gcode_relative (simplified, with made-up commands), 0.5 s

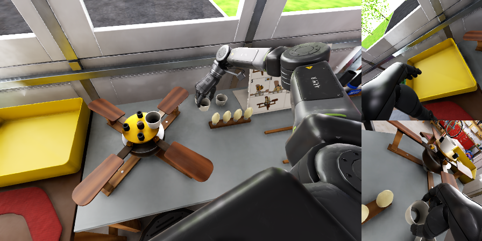R 476 -386 91, 0 0 -100, -12 99 0, 33, tips 15 13 124, 15 78 126, 6 44 67, -10 40 60, -21 40 54. L 447 350 325, 0 0 -100, -100 0 0, 96, tips 15 12 123, 21 -106 124, 4 -106 125, -13 -107 122, -28 -104 102. Base. Head -28 52. Camera 61 -36 642, 54 -29 -79, -47 -88 0

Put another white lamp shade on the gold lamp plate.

T1 G91 G1 X4.3 Y90.2 Z85.8 A-0.1 B-0.2 C0.5 S18.7
T1 M100 (thumb) -0.2 -3.7 0.7
T1 M100 (index) 0.5 2.1 -0.1
T1 M100 (middle) 0.0 1.0 -2.8
T1 M100 (ring) 0.1 1.7 -2.3
T1 M100 (little) -0.5 1.3 -2.1
T2 G91 G1 X-0.3 Y0.1 Z0.1
